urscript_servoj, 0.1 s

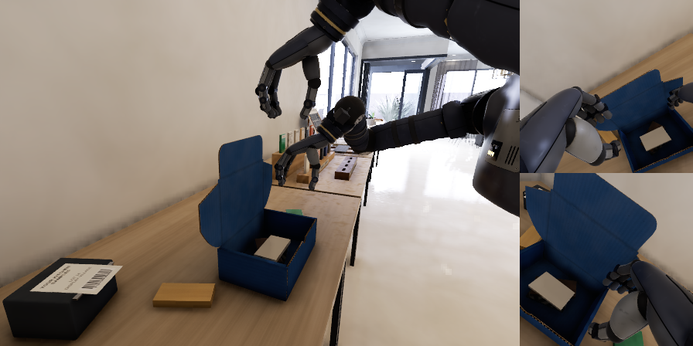R joints 68 24 -64 111 38 -93 74, 544 -11 1024, 7 17 -98, 100 1 7, 63, tips 15 8 124, 21 86 126, 4 86 126, -12 86 122, -28 88 109. L joints 101 49 -67 108 79 -85 54, 538 157 1213, 4 -16 -99, -99 14 -7, 37, tips 15 -21 124, 21 -72 125, 4 -73 125, -12 -73 122, -27 -75 109. Torso joints 702. Base. Camera 456 640 1228, 27 -93 -26, -96 -28 0
servoj([1.1813, 0.4126, -1.1131, 1.9438, 0.6571, -1.6211, 1.2909]) # right
rq_move(87) # right
set_thumb([0.015, 0.008, 0.124]) # right
set_index([0.021, 0.086, 0.126]) # right
set_middle([0.004, 0.086, 0.126]) # right
set_ring([-0.012, 0.086, 0.122]) # right
set_little([-0.028, 0.088, 0.109]) # right
servoj([1.7547, 0.8479, -1.1730, 1.8893, 1.3772, -1.4908, 0.9461]) # left
rq_move(157) # left
set_thumb([0.015, -0.021, 0.124]) # left
set_index([0.021, -0.072, 0.125]) # left
set_middle([0.004, -0.073, 0.125]) # left
set_ring([-0.012, -0.073, 0.122]) # left
set_little([-0.027, -0.075, 0.109]) # left
set_torso([0.702])
set_base([0.000, 0.000, 0.0000])

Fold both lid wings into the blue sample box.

servoj([1.1279, 0.6197, -1.0128, 2.0310, 0.7693, -1.4606, 1.1751]) # right
set_thumb([0.015, 0.007, 0.124]) # right
set_little([-0.028, 0.089, 0.109]) # right
servoj([1.7114, 0.7496, -1.2018, 1.8111, 1.2961, -1.3865, 0.9824]) # left
rq_move(175) # left
set_thumb([0.016, -0.027, 0.123]) # left
set_index([0.021, -0.068, 0.125]) # left
set_middle([0.004, -0.071, 0.125]) # left
set_torso([0.700])
set_base([0.000, 0.000, 0.0006])
